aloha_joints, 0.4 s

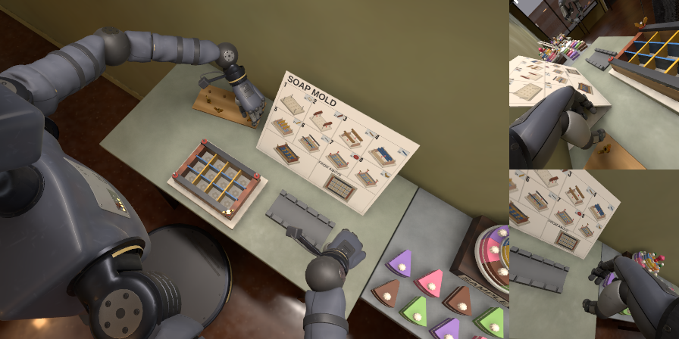R joints 99 87 -124 124 -138 44 -121, 440 -372 198, -1 0 -100, 100 -1 -1, 36, tips 15 21 125, 24 72 126, 6 72 126, -10 40 66, -21 39 59. L joints 62 29 -84 59 119 -56 -82, 571 104 89, -1 -11 -99, 3 99 -11, 19, tips 15 -23 125, 15 -70 125, 6 -43 74, -10 -40 66, -22 -39 60. Torso joints 877. Base. Camera 200 -334 1054, 25 28 -93, 75 -66 1
[1.084, 0.500, -1.473, 1.027, 2.072, -0.979, -1.425, 0.20, 0.015, -0.023, 0.125, 0.015, -0.070, 0.125, 0.006, -0.043, 0.074, -0.010, -0.040, 0.066, -0.022, -0.039, 0.060, 1.723, 1.525, -2.171, 2.168, -2.408, 0.770, -2.112, 0.37, 0.015, 0.021, 0.125, 0.024, 0.072, 0.126, 0.006, 0.072, 0.126, -0.010, 0.040, 0.066, -0.021, 0.039, 0.059, 0.877, 0.000, 0.000, 0.000]

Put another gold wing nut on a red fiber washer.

[1.068, 0.386, -1.435, 0.708, 2.090, -1.003, -1.523, 0.20, 0.015, -0.024, 0.124, 0.015, -0.070, 0.125, 0.006, -0.044, 0.074, -0.010, -0.040, 0.066, -0.021, -0.039, 0.059, 1.722, 1.525, -2.172, 2.168, -2.411, 0.769, -2.111, 0.37, 0.015, 0.021, 0.125, 0.024, 0.072, 0.126, 0.006, 0.072, 0.126, -0.010, 0.040, 0.066, -0.021, 0.039, 0.059, 0.878, 0.000, 0.000, 0.000]
